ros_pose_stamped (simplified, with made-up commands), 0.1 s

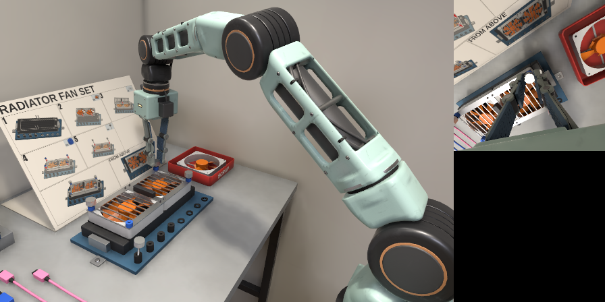R 650 -106 106, 0 0 -100, -11 -99 0, 19. Base. Camera 54 441 505, 51 -75 -42, -80 -59 9
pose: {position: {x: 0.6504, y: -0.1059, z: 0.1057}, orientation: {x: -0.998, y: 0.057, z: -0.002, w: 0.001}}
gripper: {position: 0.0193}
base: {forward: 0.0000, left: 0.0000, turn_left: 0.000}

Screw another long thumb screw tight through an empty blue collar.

pose: {position: {x: 0.6505, y: -0.1059, z: 0.1057}, orientation: {x: -1.000, y: 0.009, z: -0.002, w: 0.001}}
gripper: {position: 0.0295}
